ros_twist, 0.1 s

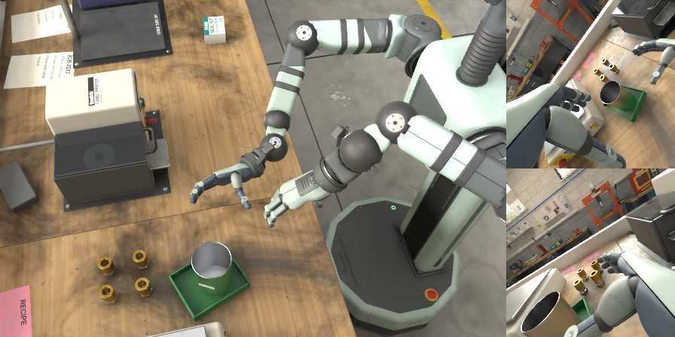R 648 94 143, 38 92 -12, 92 -39 -1, 81, tips 13 -26 95, 17 103 95, 3 104 96, -10 104 93. L 517 222 294, 0 0 -100, -100 0 0, 81, tips 13 10 103, 18 -89 104, 3 -89 105, -11 -90 102. Camera 698 665 1115, -12 -55 -82, -98 21 0

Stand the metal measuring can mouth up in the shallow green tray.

finished: true
